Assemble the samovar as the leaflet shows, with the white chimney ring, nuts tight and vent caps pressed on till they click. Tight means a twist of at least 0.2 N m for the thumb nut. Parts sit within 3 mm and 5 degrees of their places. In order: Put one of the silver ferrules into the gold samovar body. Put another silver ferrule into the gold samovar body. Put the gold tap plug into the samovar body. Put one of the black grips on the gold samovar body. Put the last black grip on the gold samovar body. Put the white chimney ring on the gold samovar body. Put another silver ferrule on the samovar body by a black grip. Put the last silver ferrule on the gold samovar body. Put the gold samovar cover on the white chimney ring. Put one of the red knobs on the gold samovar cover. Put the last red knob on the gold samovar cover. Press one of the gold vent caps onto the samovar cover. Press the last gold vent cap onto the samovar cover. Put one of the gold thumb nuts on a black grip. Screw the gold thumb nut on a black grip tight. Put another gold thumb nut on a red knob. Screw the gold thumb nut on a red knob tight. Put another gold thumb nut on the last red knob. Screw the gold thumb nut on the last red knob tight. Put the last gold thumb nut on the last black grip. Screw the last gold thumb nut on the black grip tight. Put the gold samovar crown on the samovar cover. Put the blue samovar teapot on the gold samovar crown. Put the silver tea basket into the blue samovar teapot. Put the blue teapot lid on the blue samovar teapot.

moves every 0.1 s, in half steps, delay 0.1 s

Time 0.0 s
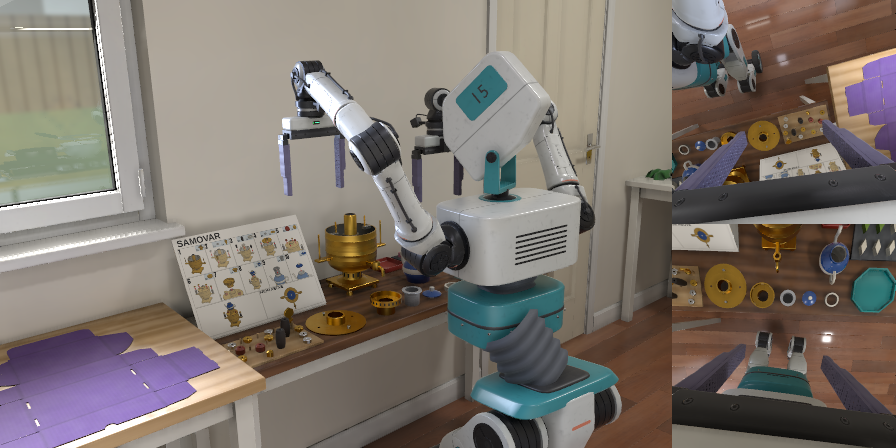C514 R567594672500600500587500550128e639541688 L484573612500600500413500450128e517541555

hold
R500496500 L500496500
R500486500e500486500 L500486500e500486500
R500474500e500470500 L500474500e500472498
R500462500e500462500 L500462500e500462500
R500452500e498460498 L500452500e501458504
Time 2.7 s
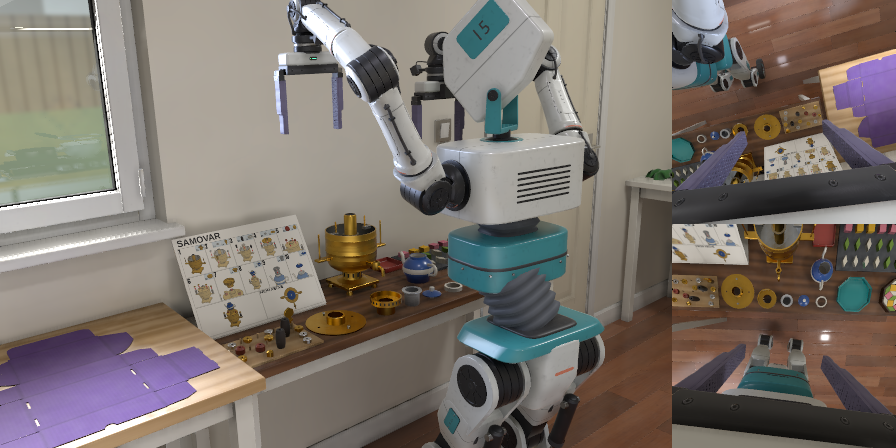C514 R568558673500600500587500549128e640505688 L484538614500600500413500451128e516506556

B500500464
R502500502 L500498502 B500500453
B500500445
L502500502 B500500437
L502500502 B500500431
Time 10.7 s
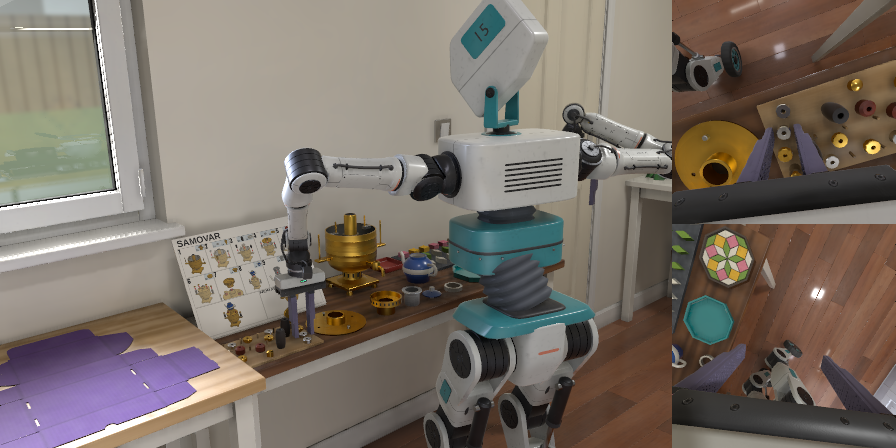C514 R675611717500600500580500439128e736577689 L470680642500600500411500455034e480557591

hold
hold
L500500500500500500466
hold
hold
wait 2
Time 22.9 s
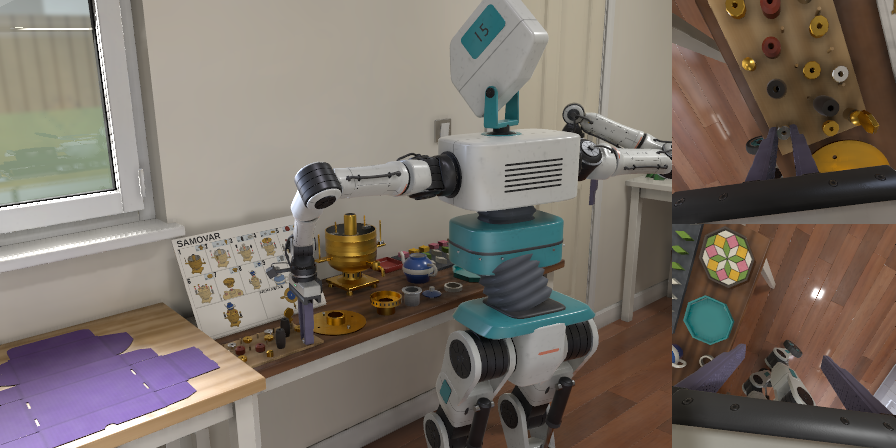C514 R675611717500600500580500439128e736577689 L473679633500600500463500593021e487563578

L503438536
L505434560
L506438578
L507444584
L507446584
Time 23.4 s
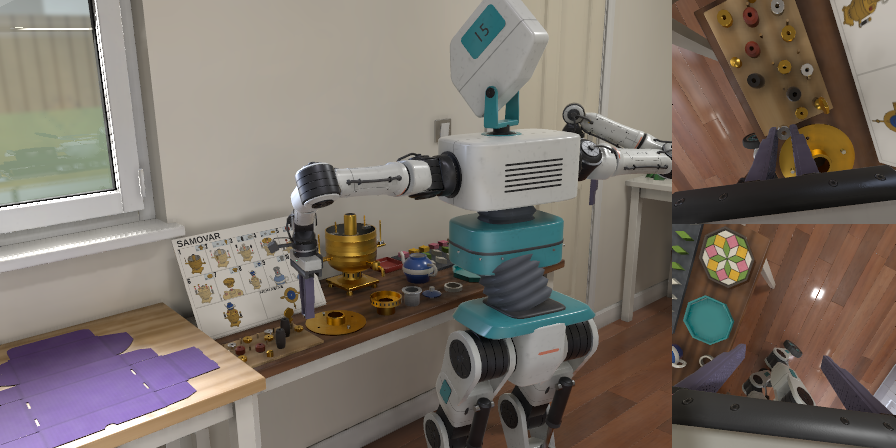C514 R675611717500600500580500439128e736577689 L474663648500600500463500593021e484565582

L507448586
L507448588
L507448588
L507450588
L507450588
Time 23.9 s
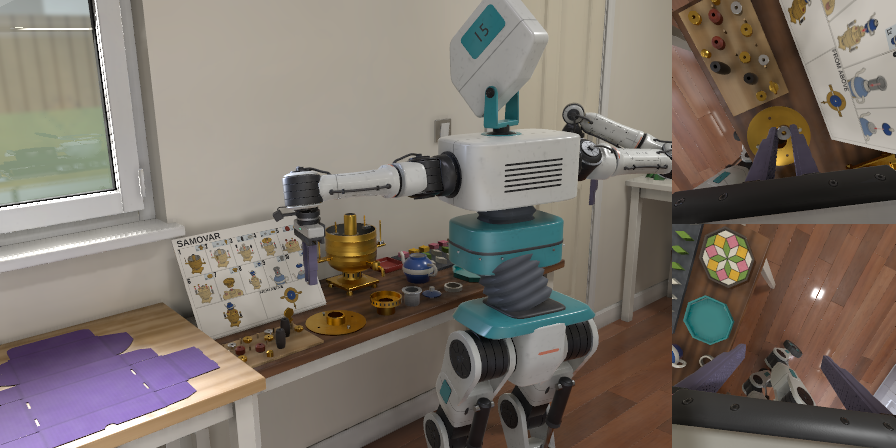C514 R675611717500600500580500439128e736577689 L476649670500600500463500593021e477569596

L507448588
L507448586e483502586
L507448586e487492589
L507448588
L507450588
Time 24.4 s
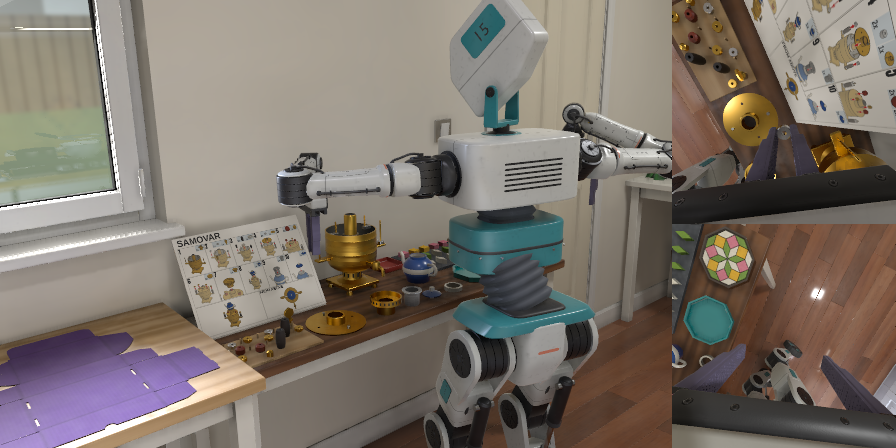C514 R675611717500600500580500439128e736577689 L478633697500600500463500593021e471570625

L507452588
L507460588
L507474584
L504496564
L503520532
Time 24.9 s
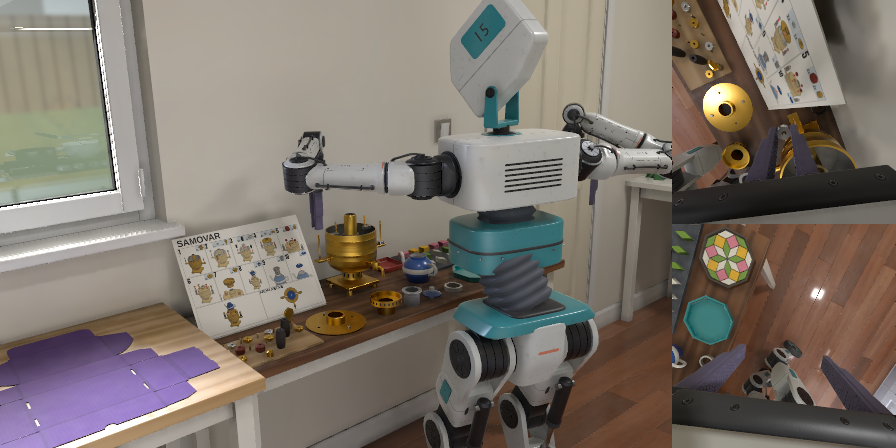C514 R675611717500600500580500439128e736577689 L480623718500600499463501593021e474569645

L499526508
hold
hold
hold
L502506500
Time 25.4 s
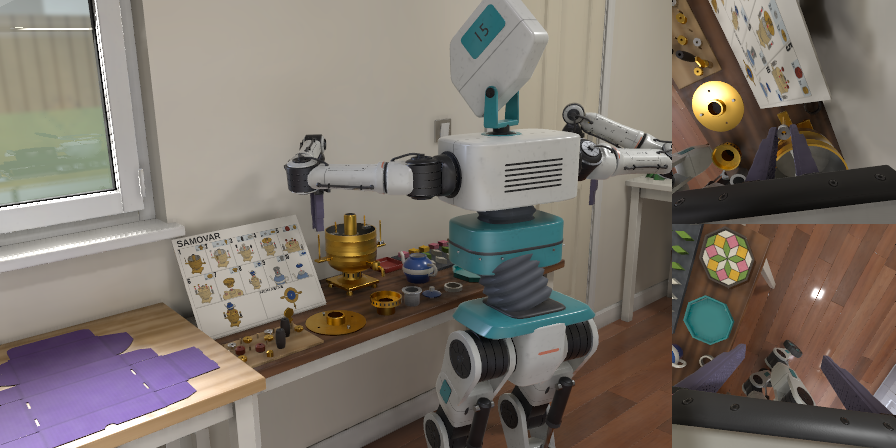C514 R675611717500600500580500439128e736577689 L480627723500600500463500593021e475570648

L502514500
L500520500
L500520500
L500512500
hold
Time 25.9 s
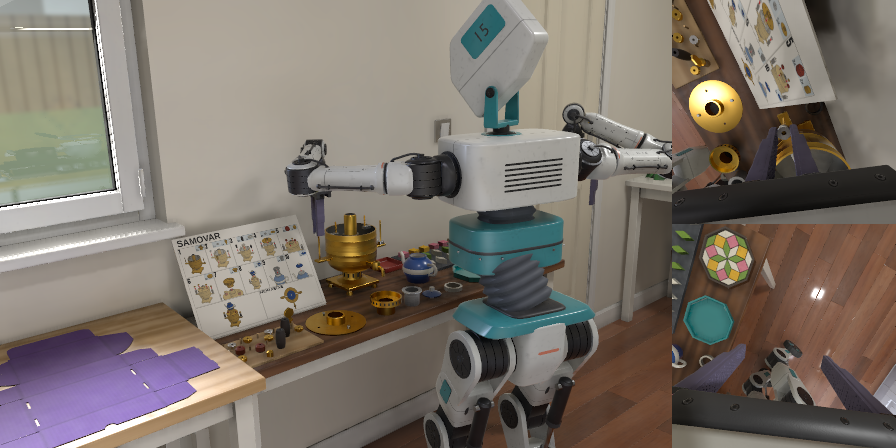C514 R675611717500600500580500439128e736577689 L481631723500600500463500593021e475571648

hold
L500518500
L500536500
L500542500
L500540500
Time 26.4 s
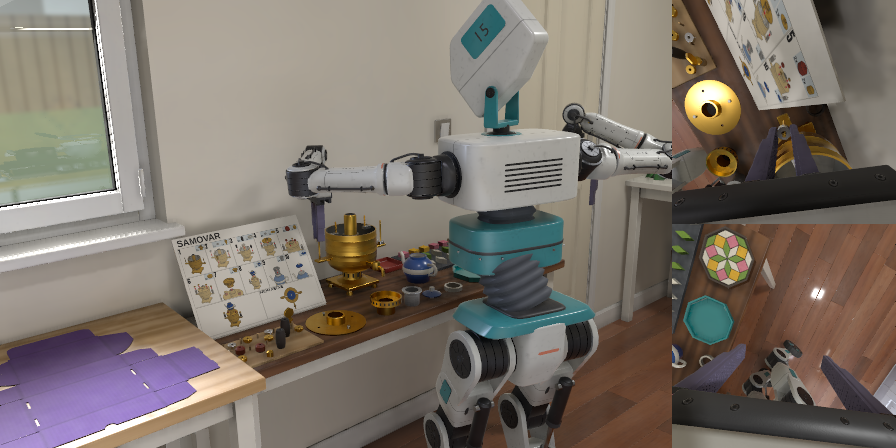C514 R675611717500600500580500439128e736577689 L481637723500600500463500593021e475574648

L500540500e499506496
L500540500
L500540500
L500540500
L500526500
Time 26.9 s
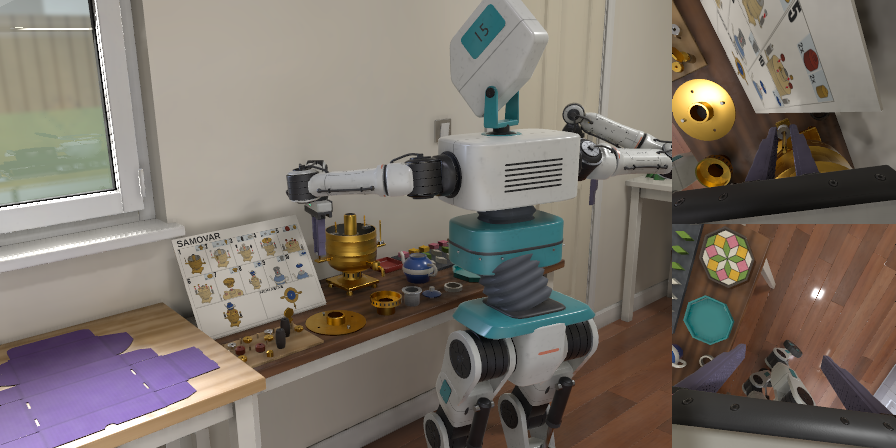C514 R675611717500600500580500439128e736577689 L481649723500600500463500593021e475577648

L500512500
L500504500
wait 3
L500500500500500500513
hold
hold
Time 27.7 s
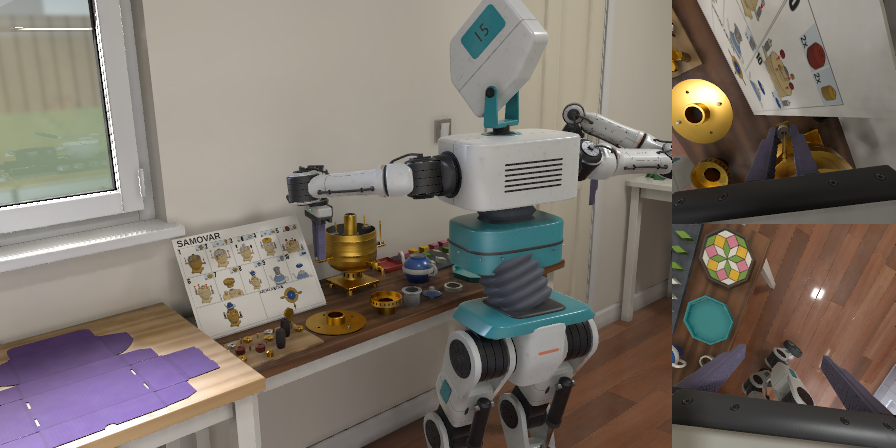C514 R675611717500600500580500439128e736577689 L481650723500600500463500593021e476578648

hold
hold
hold
L500480500
L500448498500498500500
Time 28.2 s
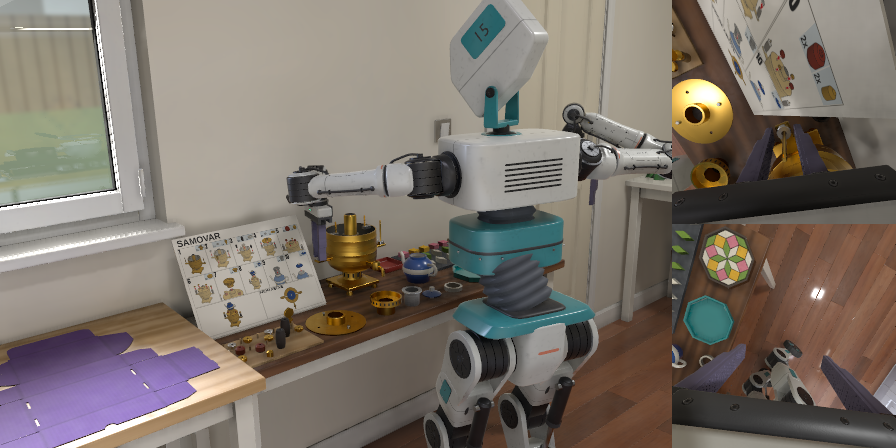C514 R675611717500600500580500439128e736577689 L481649723500600500463500593034e475577648

L497420490500494500500
L492406477500492500500
L485416456498492500500
L477444429498490498500
L470480409500490498500
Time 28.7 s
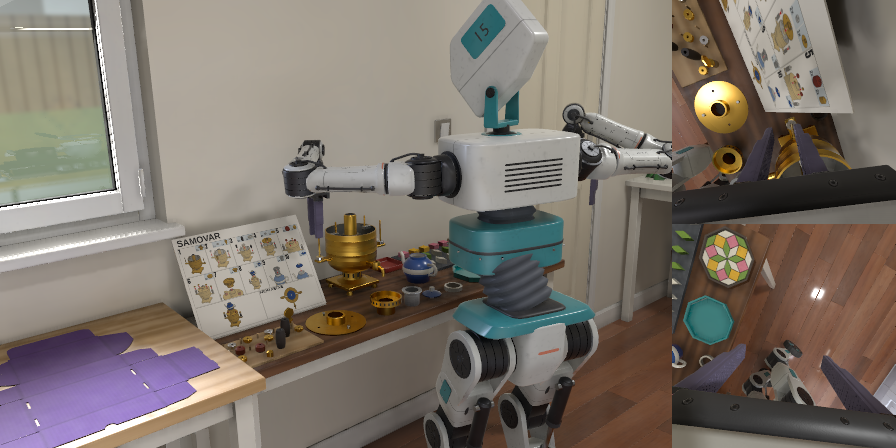C514 R675611717500600500580500439128e736577689 L477628713500600500457500590034e473571638

L469514406500492500500
L469536406498492500500
L470544407498492498500
L470546407500494498500
L470546407500494500500
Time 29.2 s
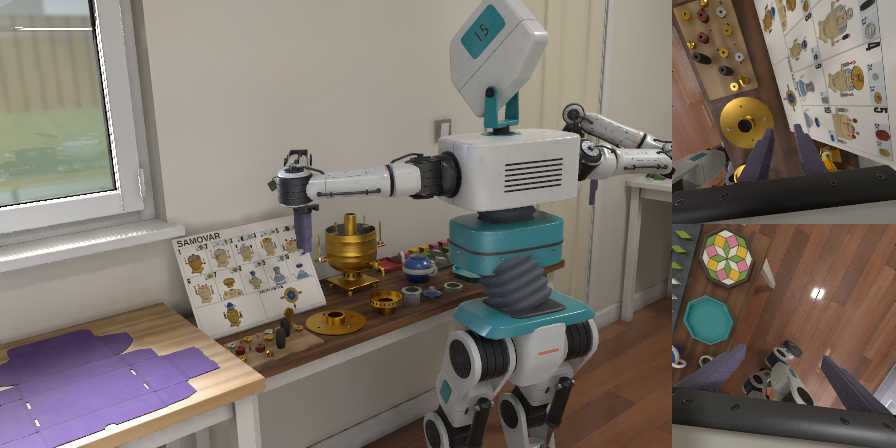C514 R675611717500600500580500439128e736577689 L470635689500600500450500587034e472571617

L470546407498494500500
L472548409
L473554413500496500500
L474560419500492500500e524490442
L481558438e516496461
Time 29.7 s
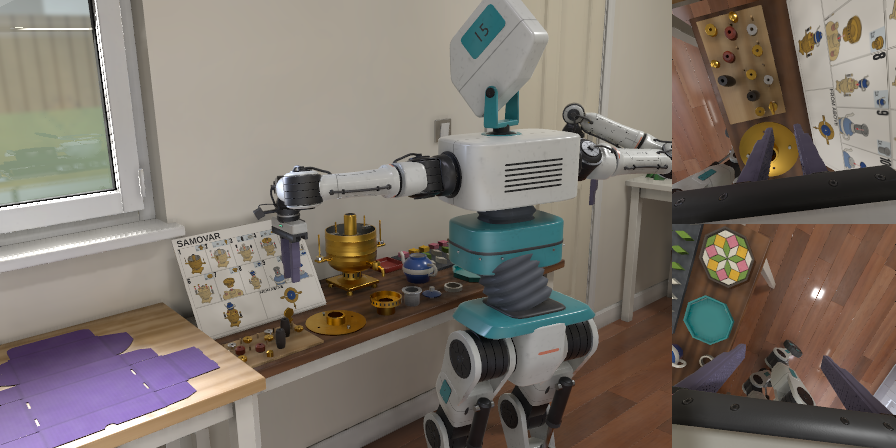C514 R675611717500600500580501439128e736577689 L461651662500600500445500584034e479568591

L489552469500496500500e506500487
L496538488500496500500
L499518496
hold
hold
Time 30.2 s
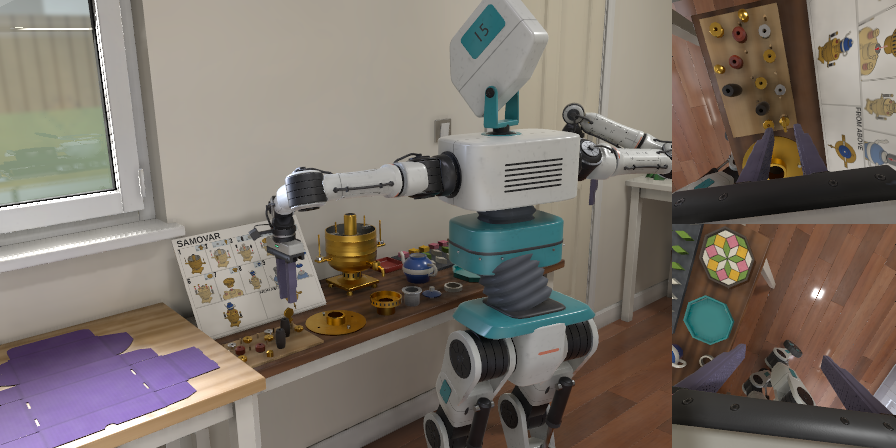C514 R675611717500600500580500439128e736577689 L460659658500600500443500582034e480568589

hold
hold
L500500502
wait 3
L498516500500498500484
L498532498
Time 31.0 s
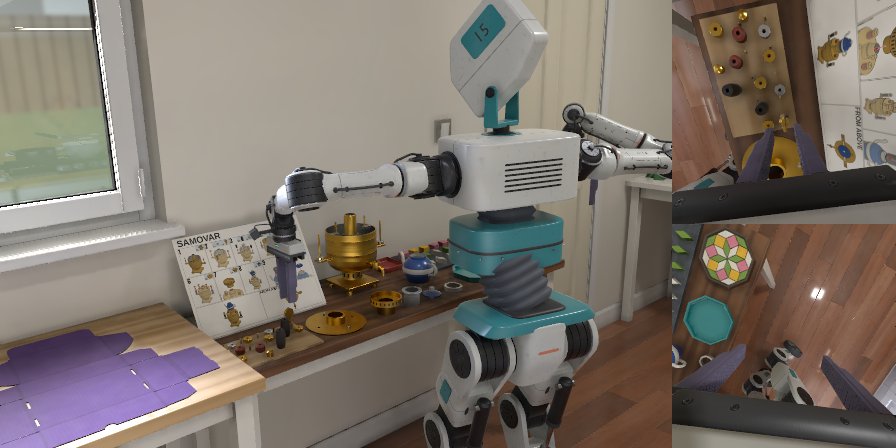C514 R675611717500600500580500439128e736577689 L459660658500600500443500582034e480568590

L498538498500498500500
L500536500
L500534500
L500530500
L500516500
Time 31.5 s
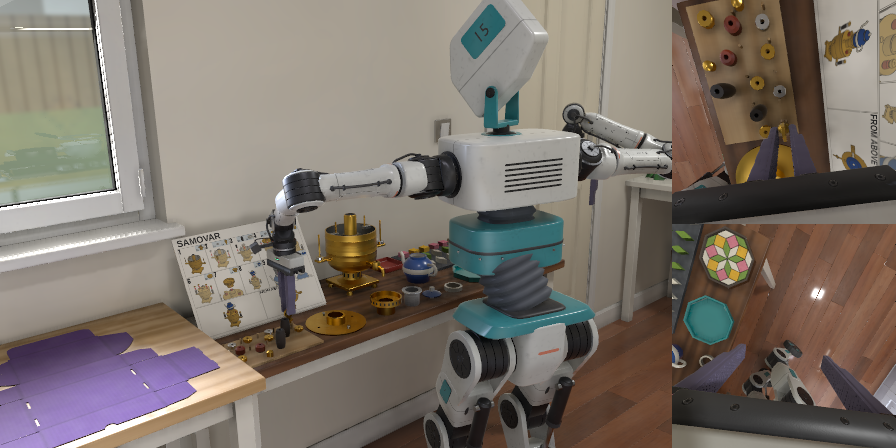C514 R675611717500600500580500439128e736577689 L459670658500600500442500581018e478569593

L500504498
hold
L500500500
L500500500500500500482
hold
L500500500
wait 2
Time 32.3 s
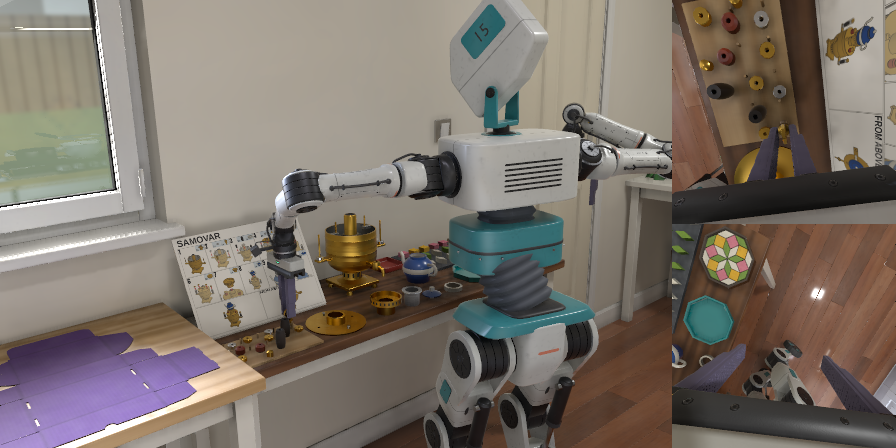C514 R675611717500600500580500439128e736577689 L459671658500600500442500581010e478569593

hold
L500496500
L505468503
L512440512
L535434531
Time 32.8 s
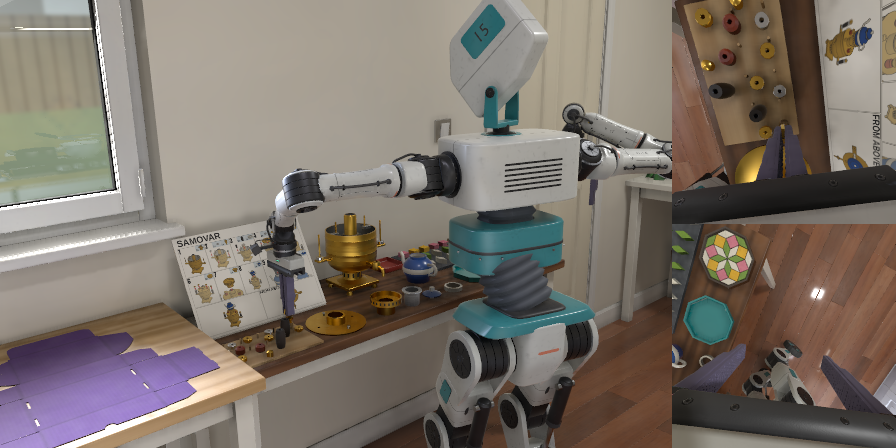C514 R674611717500600500580500439128e736577689 L459668658500600500442500581005e478569592

L556442550
L568454562
L573462566
L573466566
L573466566500498498500
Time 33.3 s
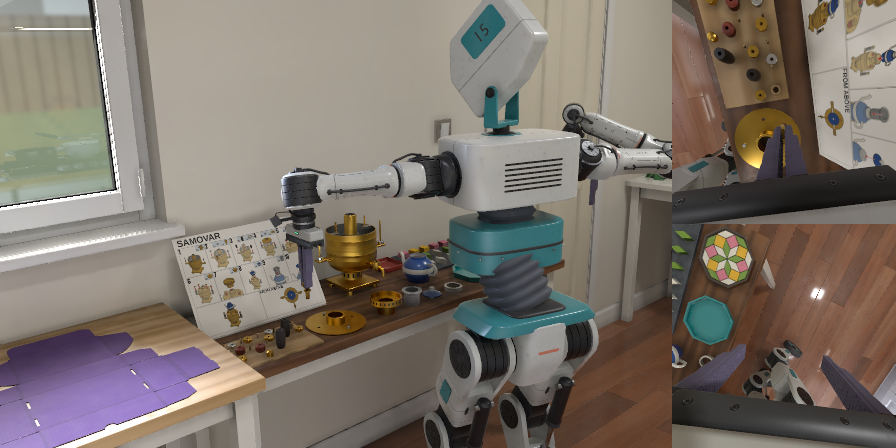C514 R675611717500600500580500439128e736577689 L476652673500600500442500581005e475571601

L575468566
L575468568e484508579
L573468568e489502585
L573468566e493498588
L575468566
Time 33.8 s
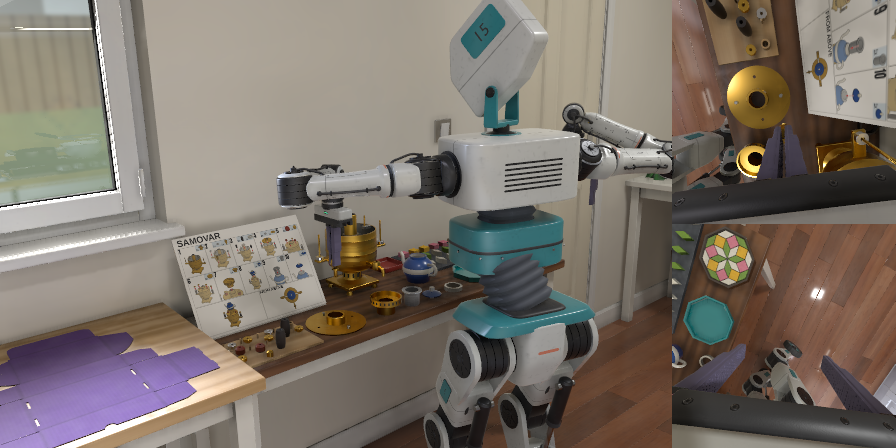C514 R675611717500600500580500439128e736577689 L497643692500600500441500581005e472572624

L575468566
L575470568
L573476568
L570488564502498500500
L563502555
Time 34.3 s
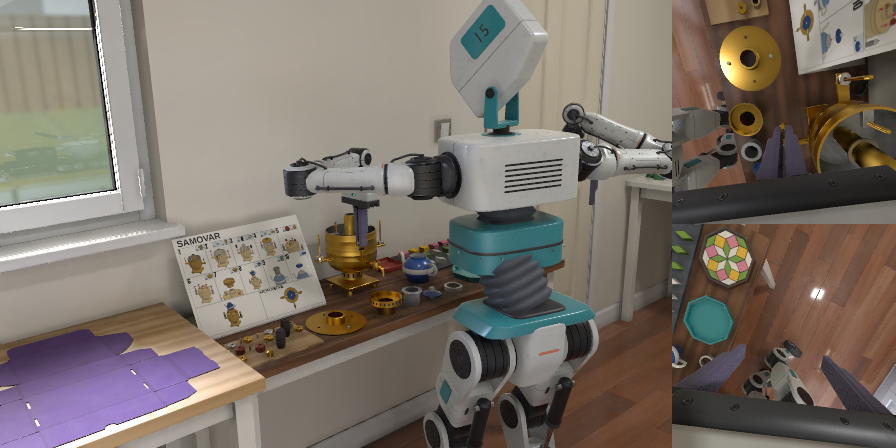C514 R675611717500600500580500439128e736577689 L518635710500600499441501581005e476572651

L540518534
L514530512
L502522502
hold
hold
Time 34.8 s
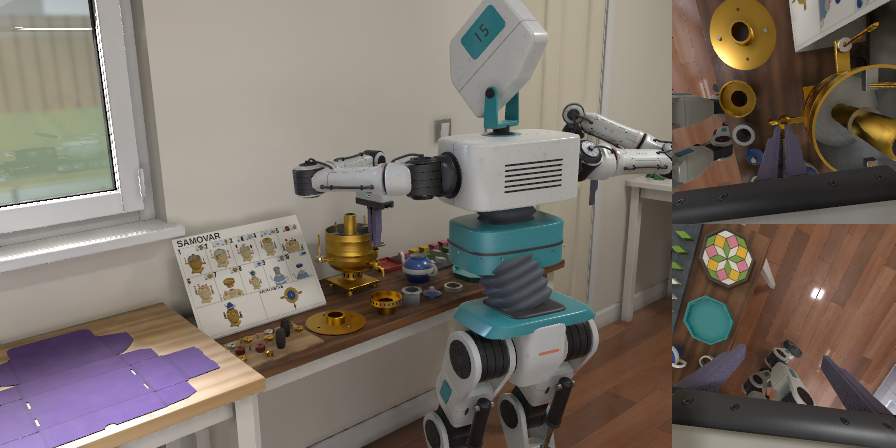C514 R675611717500600500580500439128e736577689 L525640716500600500440500580005e479575657

L498506498
L498514498
L500520498
L500522500
L500528500
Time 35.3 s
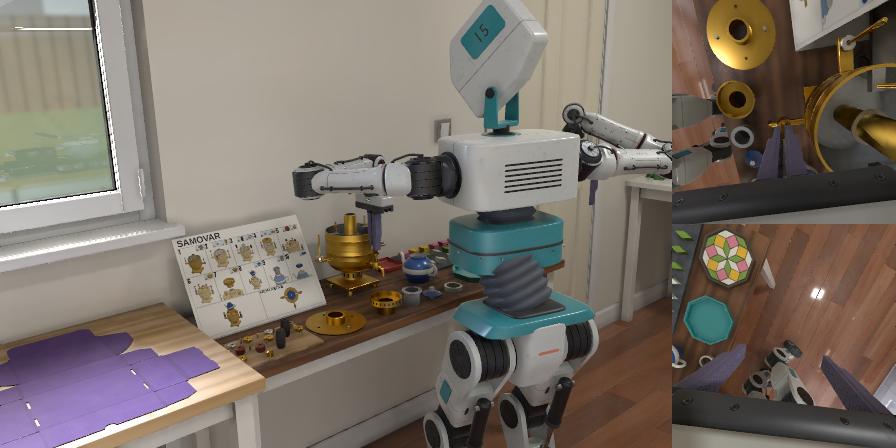C514 R675611717500600500580500439128e736577689 L525643716500600500441500580005e479576656

L500534500
L500526500
L500512500
L500504500
hold
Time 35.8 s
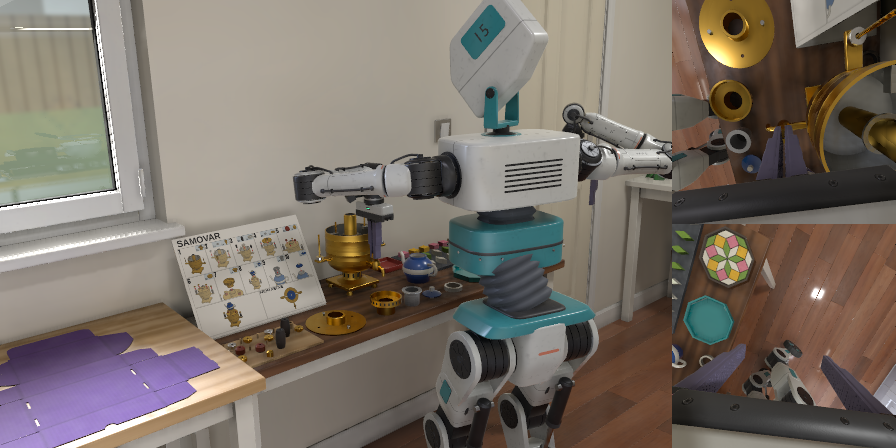C514 R675611717500600500580500439128e736577689 L525649716500600500441500580005e479579656

hold
L500500500500500500513
hold
hold
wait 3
L493486493500502500500e497488494
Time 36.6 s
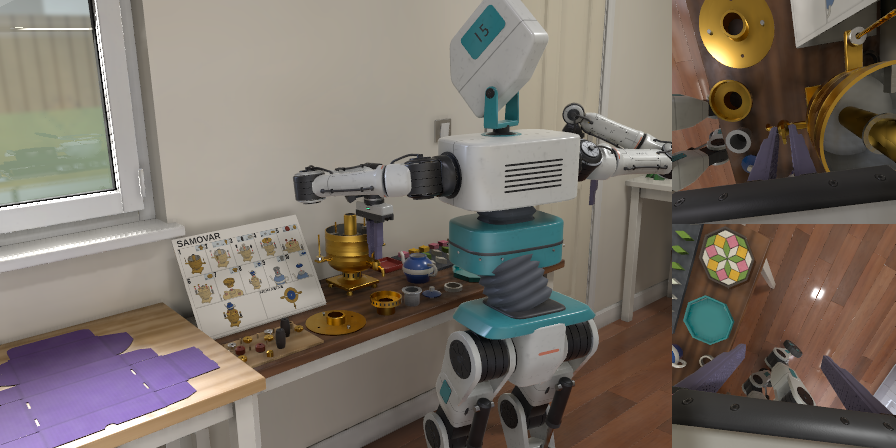C514 R675611717500600500580500439128e736577689 L525649716500600500441500580018e479579656

L483458482500506500500e489472479
L466446463500508500500
L444456440500508500500
L430472426498510500500
L427484422498512500500
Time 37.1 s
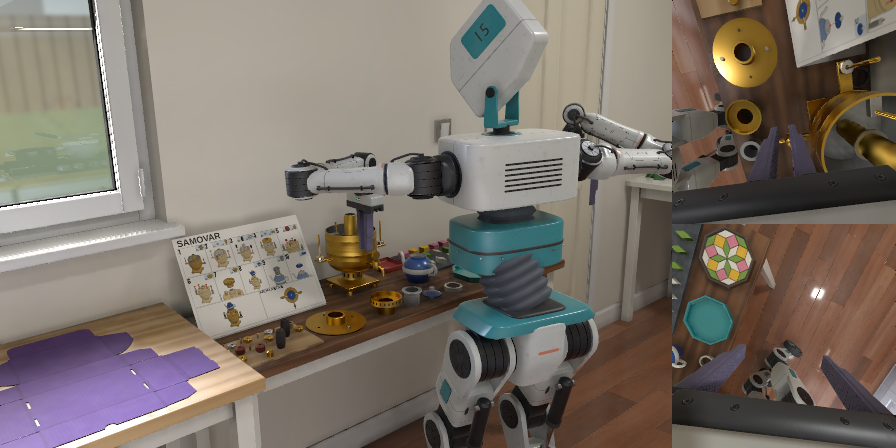C514 R675611717500600500580500439128e736577689 L513639704500600500447500585018e473573640

L427494422498512500500
L427504420498510500500
L425512420500510500500
L425516420500510500500
L427520422498508500500
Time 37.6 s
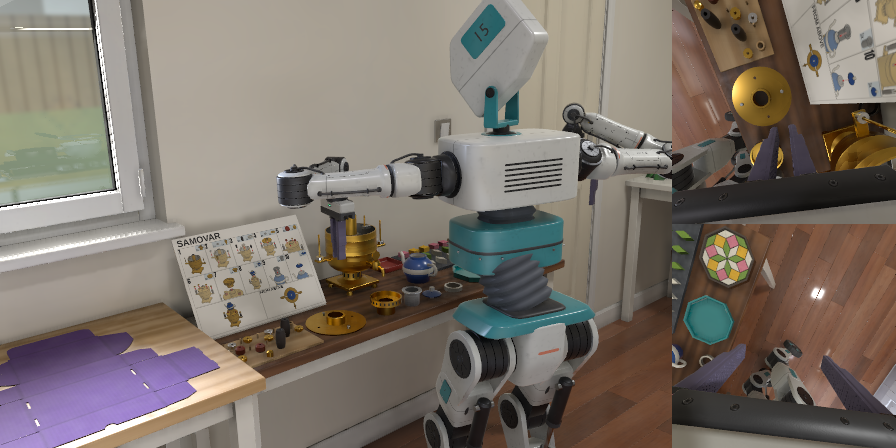C514 R675611717500600500580501439128e736577689 L494640684500600501455500589018e472571615

L428524424498508500500
L427526422498508502500
L429528422500508502500
L430530424500508500500e531492435
L428532424500508500500e530496447
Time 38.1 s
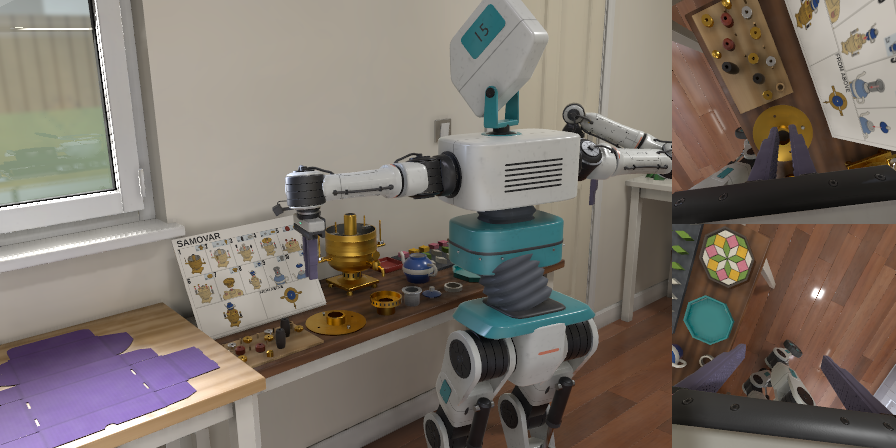C514 R675611717500600500580501439128e736577689 L472648660501600500463500593018e481568586

L430538428500508502500
L437546431498510502500
L451550447498510502500
L473550472500508500500
L488536490
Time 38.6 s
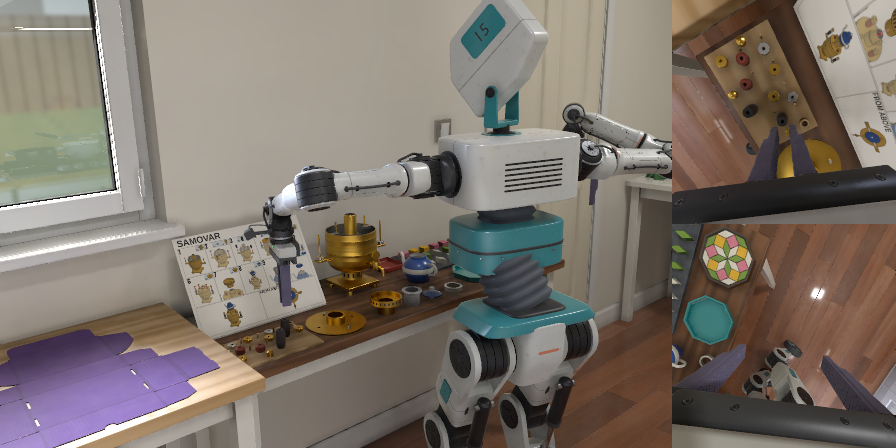C514 R675611717500600500580501439128e736577689 L458659645500600500470500595018e486566580

L498516498
L500502500
hold
hold
L500500500500500502519
hold
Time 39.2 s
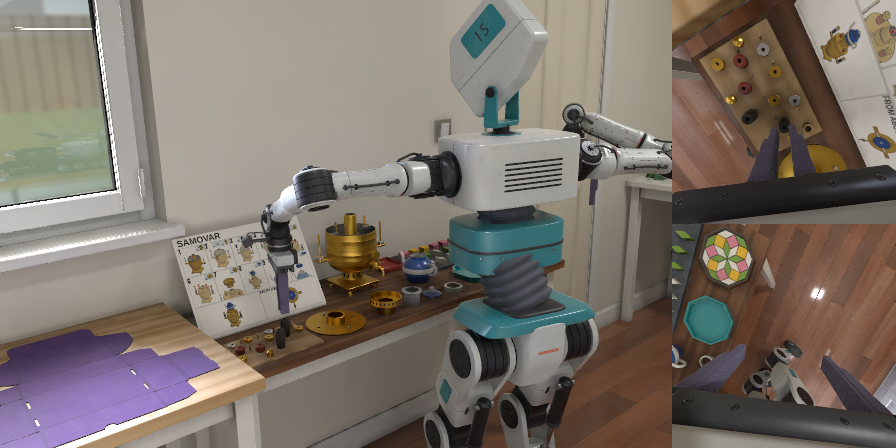C514 R675611717500600500580500439128e736577689 L457662644500600500471500596018e485566581

hold
hold
hold
hold
L500510500
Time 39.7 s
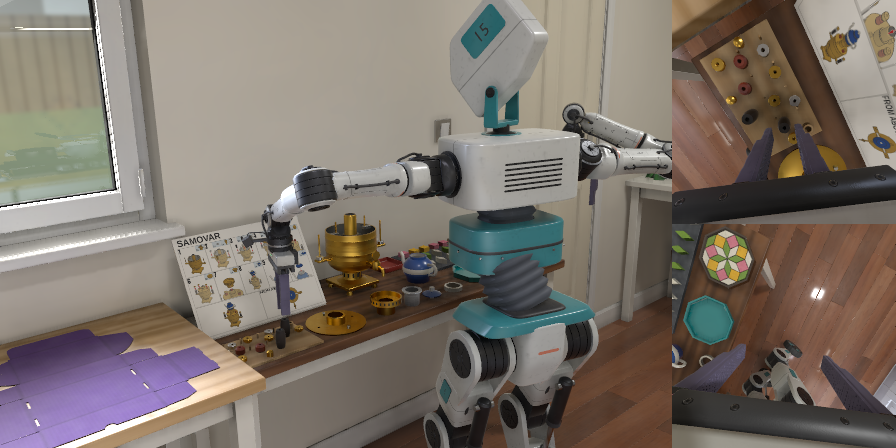C514 R675611717500600500580500439128e736577689 L457662644500600500471500596037e485566580

L500530500
L500544500
L500544500
L500542500
L500540500
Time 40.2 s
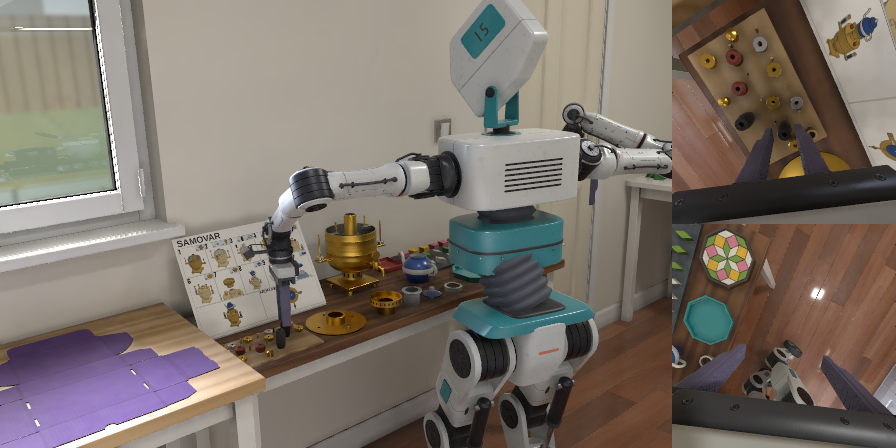C514 R675611717500600500580500439128e736577689 L458673644500600500471500596037e482567585

L500530500
L500514500
hold
hold
L500500500500500500463
hold
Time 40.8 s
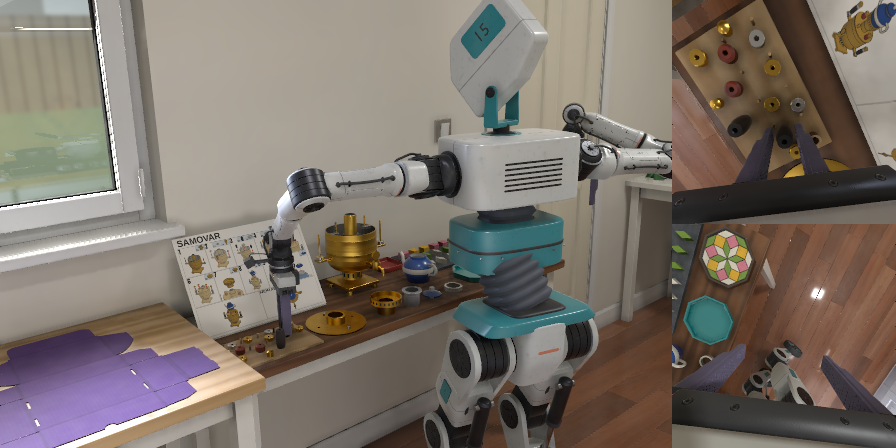C514 R675611717500600500580500439128e736577689 L457677644500600500471500596037e481567586

hold
hold
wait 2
L500494502
L502468512
L508442527e505504491
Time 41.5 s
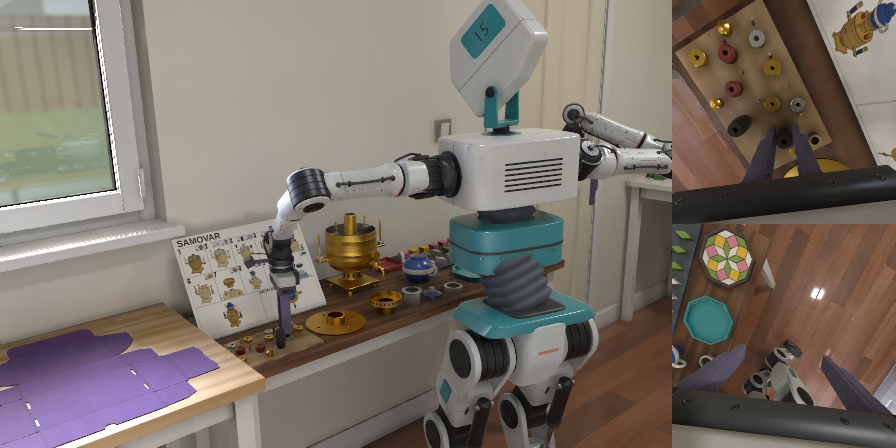C514 R675611717500600500580500439128e736577689 L458675644500600500471500596026e482567586

L515430548e499508504
L520430568e487510522
L524436577
L523440584
L523442586
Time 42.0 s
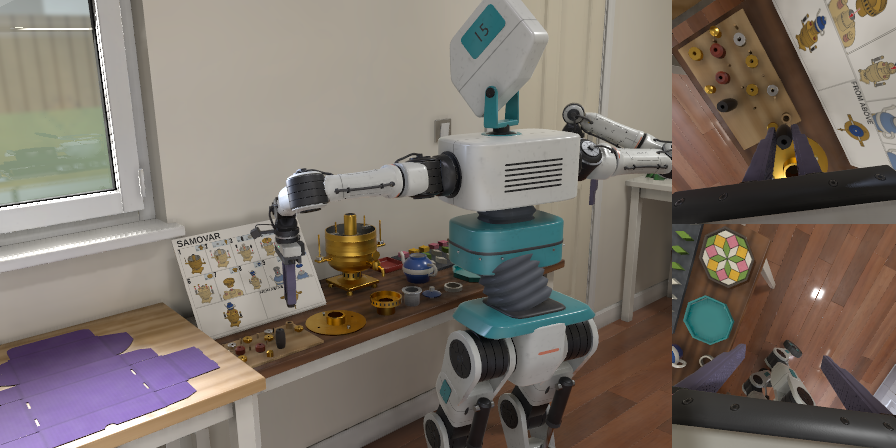C514 R675611717500600500580500439128e736577689 L462658659499600500471500596026e480569589

L525444585
L525444585
L525442585
L525442585
L525444585
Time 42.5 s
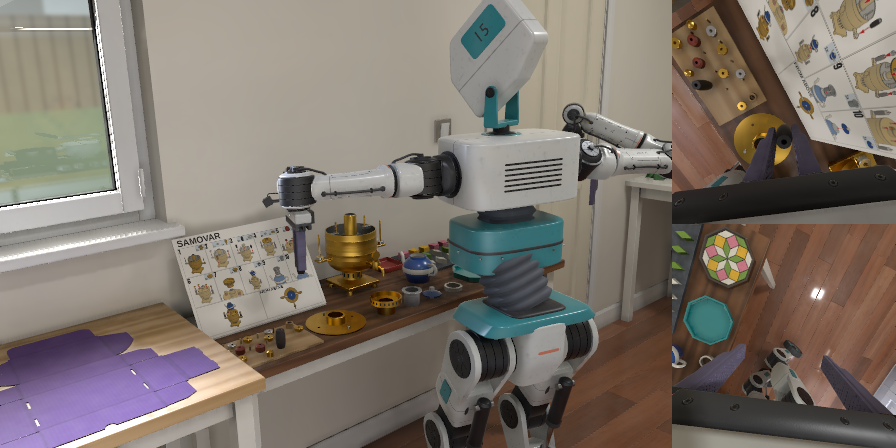C514 R675611717500600500580500439128e736577689 L469642682500600500471500596026e473571608

L523442586
Re500500500 L525442585e497484587
L525444585e504480590
L525448587e510482592
L525460585e515484589
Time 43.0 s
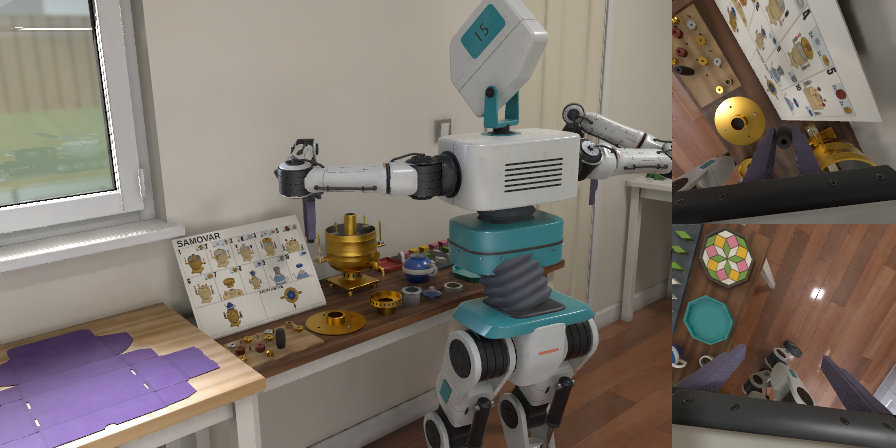C514 R675611717500600500580500439128e736577689 L476626706500600500471500596026e472568632

L522476578e520484576
L513504549e513496547
L505522519
L501520504
hold
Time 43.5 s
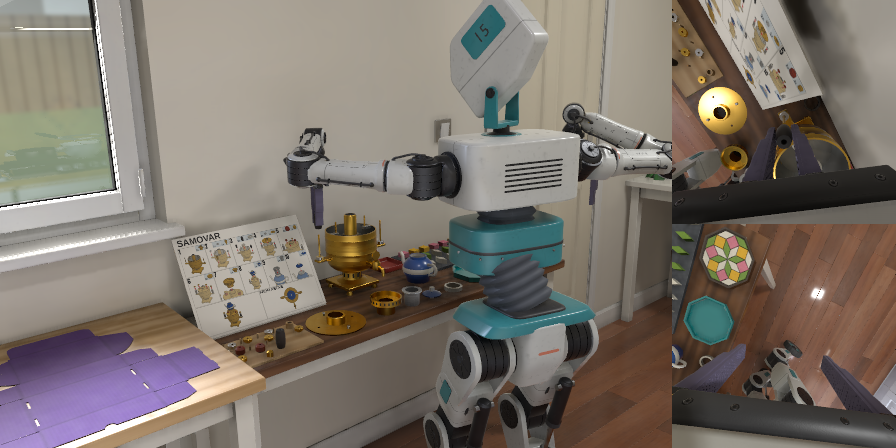C514 R675611718500600500580501439128e736577689 L480623723500600500471500596026e476566649

hold
hold
L498508500
L498516500
L500520500
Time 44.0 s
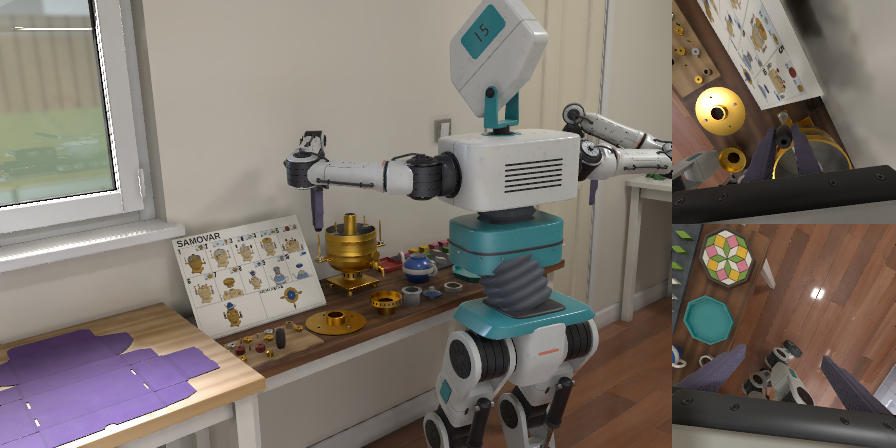C514 R675611717500600500580500439128e736577689 L480625723500600500471500596026e475567648

L500522500
L500532498
L500544500
L500548500
L500548500
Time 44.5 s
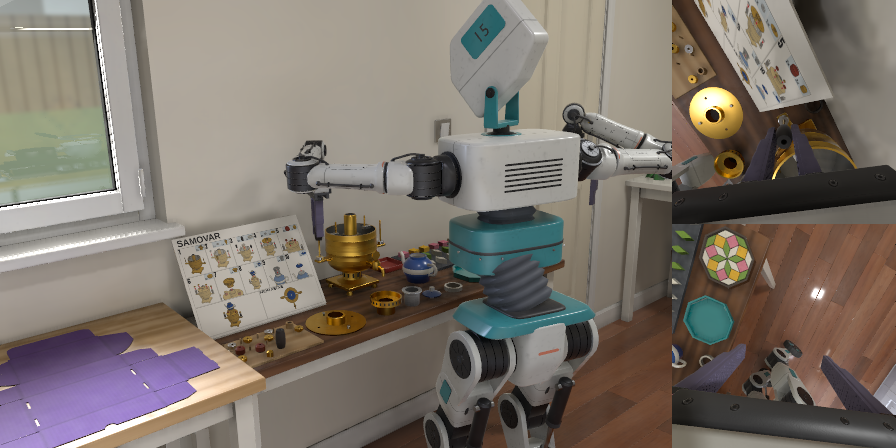C514 R675611717500600500580500439128e736577689 L480634723500600500471500596026e475571648

L500548500
L500544500
L500530500
L500514500
L500504500
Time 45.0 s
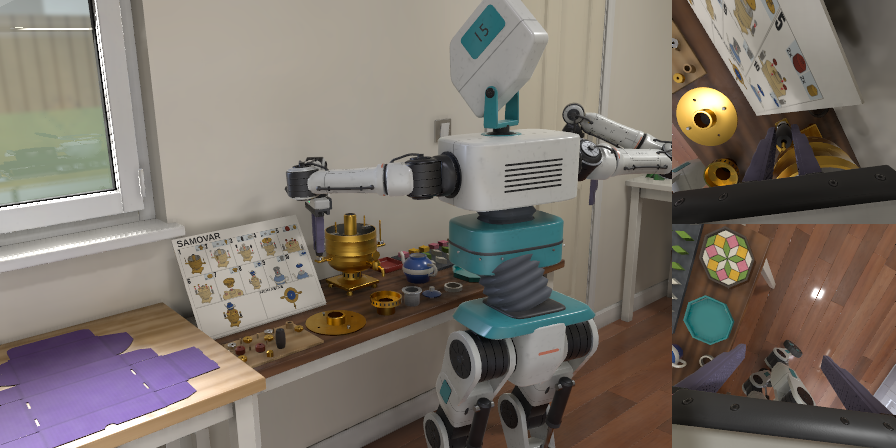C514 R675611717500600500580500439128e736577689 L480644722500600500471500596026e475574648

hold
L500500500
hold
L500500500500500500512
hold
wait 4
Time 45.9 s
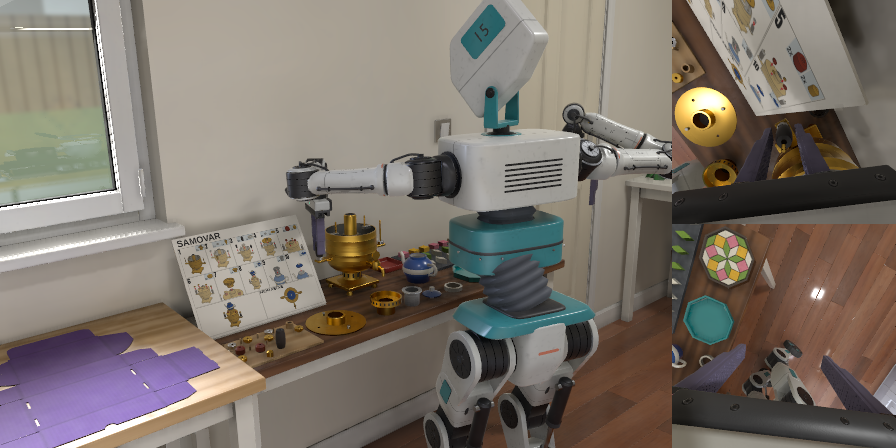C514 R675611717500600500580500439128e736577689 L480645722500600500471500596038e475575648

L500496500
L500468498
L499438494
L495420479e493468479
L490418459e491466465
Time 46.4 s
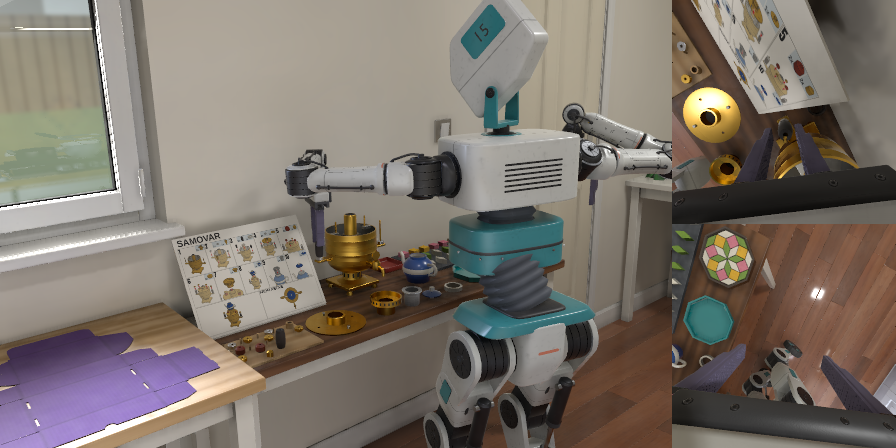C514 R675611717500600500580500439128e736577689 L480636721500600500471500596038e475572647

L482436434
L477462416
L476486407
L475504403
L477518402
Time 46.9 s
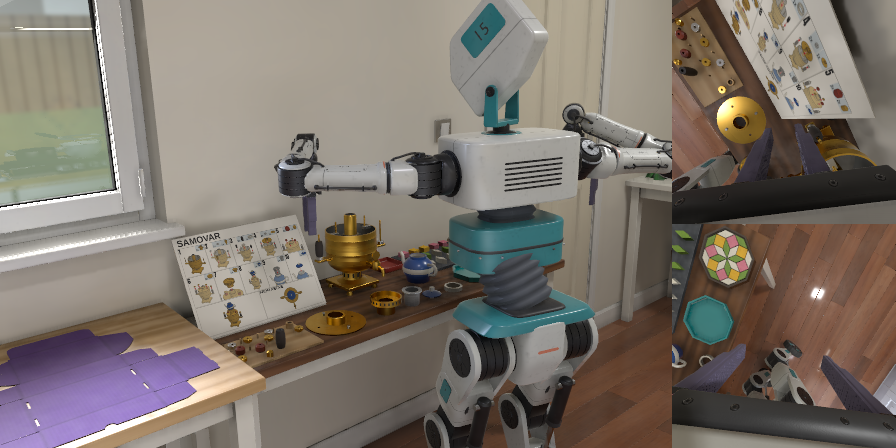C514 R675611717500600500580500439128e736577689 L474624700499600501471499596038e472568628

L477524404
L476530407
L476532409
L476536409e528504415
L476538409e530504419
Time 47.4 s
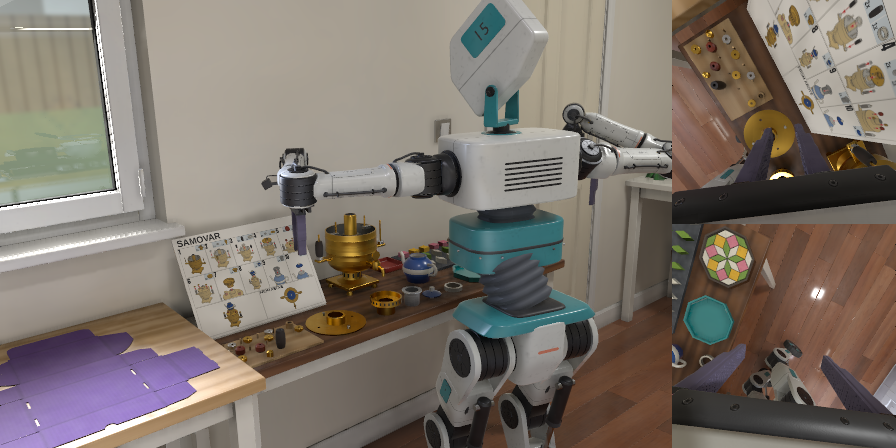C514 R675611717500600500580500439128e736577689 L468632674500600501471499596038e475569602

L476540409e535500422
L478540410e538498428
L478540410e542498431
L479542412
L477546413
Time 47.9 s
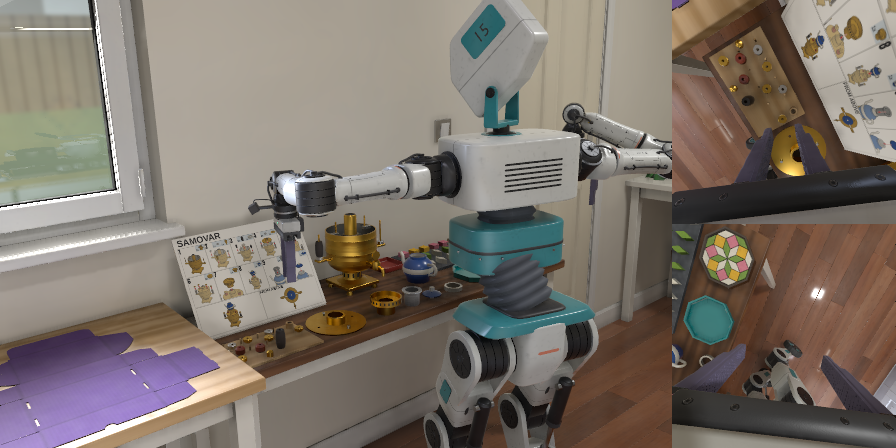C514 R675611717500600500580500439128e736577689 L461643649500600500471500596038e485569580

L477548414
L480554420
L484558432e524504474
L489554457
L495544483
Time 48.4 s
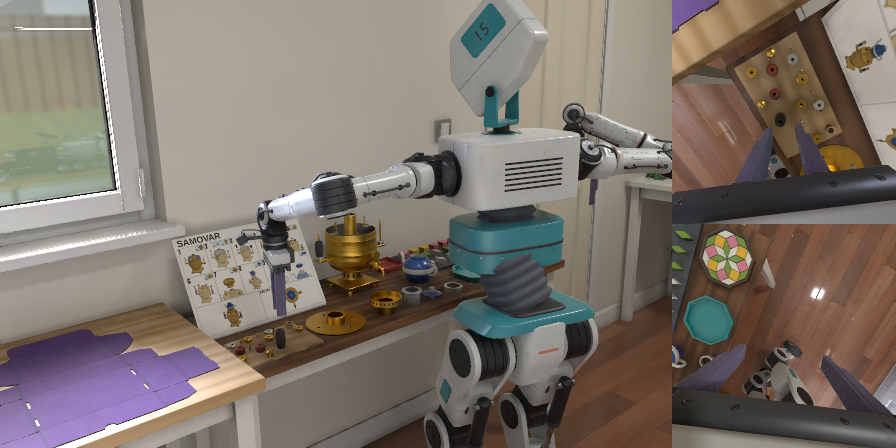C514 R675611717500600500580501439128e736577689 L456658628500600500471500596038e495568568

L499524496
L500506500
L500500500
hold
L500502502
L500520502
